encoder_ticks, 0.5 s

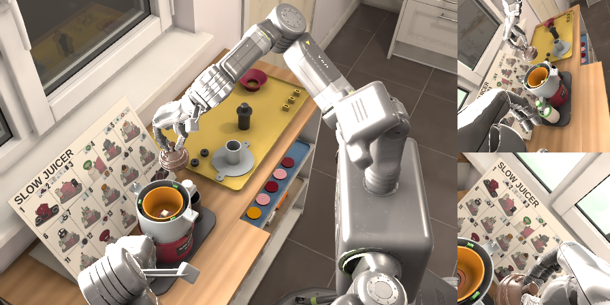R joints 133 38 -102 107 85 -83 76, 501 -131 1084, 0 0 -100, 99 -11 0, 9, tips 15 33 124, 23 58 126, 6 58 125, -10 43 56, -22 42 51. L joints 102 49 -47 81 114 -107 -31, 461 261 1153, 0 -1 -100, -20 98 0, 32, tips 15 -23 124, 24 -70 125, 6 -70 125, -10 -40 66, -22 -39 59. Torso joints 220. Base. Camera 261 667 1957, 8 -67 -74, -99 -13 0
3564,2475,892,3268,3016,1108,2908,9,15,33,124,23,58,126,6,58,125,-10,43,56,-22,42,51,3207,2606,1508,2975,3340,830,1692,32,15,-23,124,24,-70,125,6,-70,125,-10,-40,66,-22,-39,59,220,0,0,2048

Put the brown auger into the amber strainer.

3530,2284,906,3173,3010,1101,3011,0,15,46,120,22,51,123,6,51,122,-10,44,55,-21,41,51,3205,2606,1508,2977,3340,832,1692,32,15,-23,124,24,-70,125,6,-70,125,-10,-40,66,-21,-39,59,221,0,0,2048
